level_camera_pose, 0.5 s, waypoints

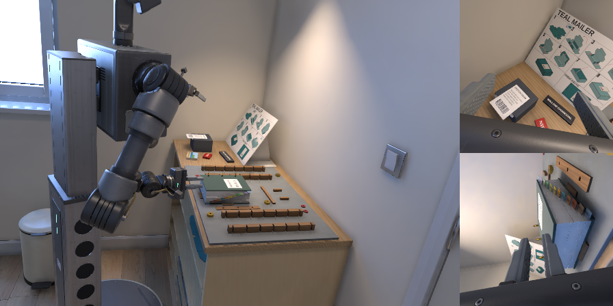R -52 552 1199, 82 11 56, -1 98 -19, 18. L -142 332 1769, 54 49 69, 79 -2 -61, 110. Base. Camera 652, 4 33 94, 99 -12 0
R487638550582511556499598481018 L464583692554549569579498439110 B500500500

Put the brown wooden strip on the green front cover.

R484633547583508556502598482018 L465583692
